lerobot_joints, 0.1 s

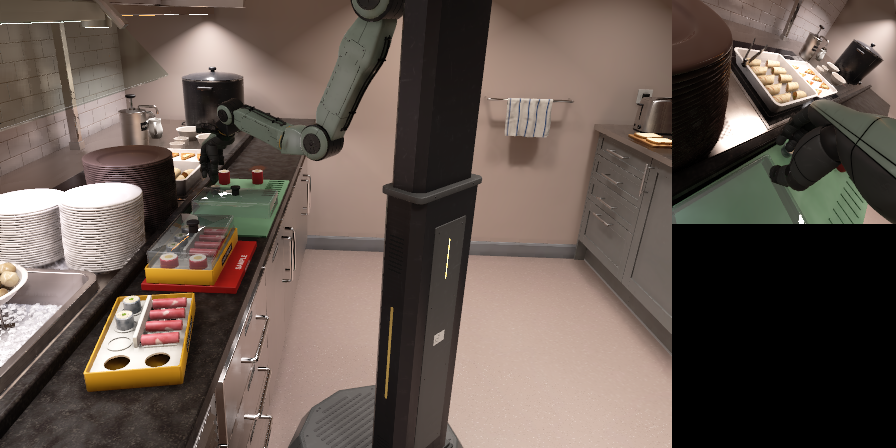R joints -13 18 85 -12 -69 31, 699 125 990, 1 12 -99, 96 -27 -2, 36, tips 19 29 149, 31 83 150, 8 84 150, -13 48 79. Torso joints 834. Base. Camera -826 1032 1510, 66 -65 -37, -70 -72 2
{"j1.pos": -12.6, "j2.pos": 18.4, "j3.pos": 85.1, "j4.pos": -11.7, "j5.pos": -69.1, "j6.pos": 31.3, "grip.pos": 31, "thumb_x.pos": 19.0, "thumb_y.pos": 28.8, "thumb_z.pos": 148.9, "index_x.pos": 31.1, "index_y.pos": 83.5, "index_z.pos": 150.2, "middle_x.pos": 8.0, "middle_y.pos": 83.5, "middle_z.pos": 150.0, "ring_x.pos": -13.2, "ring_y.pos": 48.1, "ring_z.pos": 79.3, "t1.pos": 833.6, "forward.pos": 0.0, "left.pos": 0.0, "turn_left.pos": 0.0}

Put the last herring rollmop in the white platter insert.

{"j1.pos": -10.1, "j2.pos": 22.1, "j3.pos": 76.4, "j4.pos": -15.6, "j5.pos": -64.4, "j6.pos": 38.6, "grip.pos": 31, "thumb_x.pos": 19.1, "thumb_y.pos": 28.6, "thumb_z.pos": 148.9, "index_x.pos": 31.1, "index_y.pos": 83.8, "index_z.pos": 150.2, "middle_x.pos": 8.0, "middle_y.pos": 83.5, "middle_z.pos": 150.0, "ring_x.pos": -13.3, "ring_y.pos": 48.1, "ring_z.pos": 79.0, "t1.pos": 833.6, "forward.pos": 0.2, "left.pos": 0.0, "turn_left.pos": 0.0}
